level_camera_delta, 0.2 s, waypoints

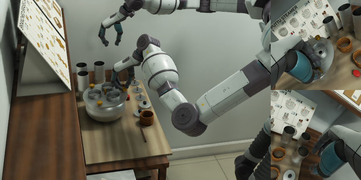R -120 898 1961, 1 100 0, -100 1 6, 32, tips 21 31 153, 34 84 155, 9 84 154. L -52 1010 1708, 1 100 0, 100 -1 9, 10, tips 21 -43 153, 33 -73 155, 9 -74 155. Base. Camera 1174, 0 52 85, 100 -1 0

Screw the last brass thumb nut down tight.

R500500500t500500500i500500500m500500500 L502505498500537500501t500501500i500500500m500501499 B500500500
